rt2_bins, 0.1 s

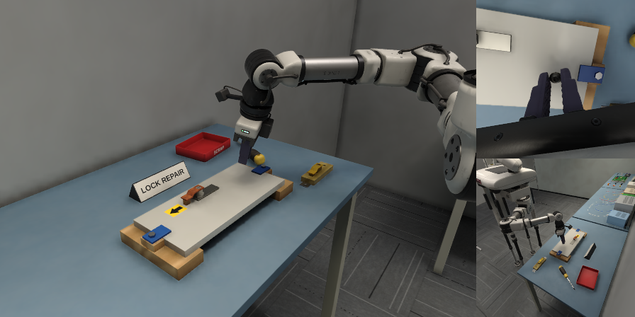R 712 11 113, 27 -4 -96, 51 -84 18, 15. Base. Camera 163 506 459, 68 -59 -43, -65 -76 1

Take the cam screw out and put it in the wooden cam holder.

0 126 109 128 132 125 115 226 128 128 128
